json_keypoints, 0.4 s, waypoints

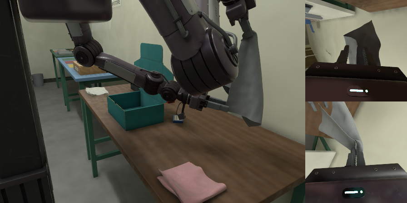R 560 -124 439, 67 1 -74, 60 58 55, 3. L 534 -93 185, 64 -75 -17, 76 65 0, 37. Base. Camera -32 -578 446, 46 83 -33, 88 -48 0
{"right": {"points": [479.4, -125.0, 527.9, 552.6, -131.1, 432.3, 566.5, -117.7, 444.9]}, "left": {"points": [457.2, -2.9, 205.6, 555.6, -74.3, 184.6, 511.9, -111.5, 184.5]}, "base": [0.0, 0.0, 0.000]}

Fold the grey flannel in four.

{"right": {"points": [479.1, -124.9, 528.0, 551.6, -131.8, 431.7, 567.2, -116.8, 445.8]}, "left": {"points": [459.4, -5.2, 206.5, 556.7, -77.5, 185.5, 515.3, -112.8, 185.4]}, "base": [0.0, -0.2, 0.000]}
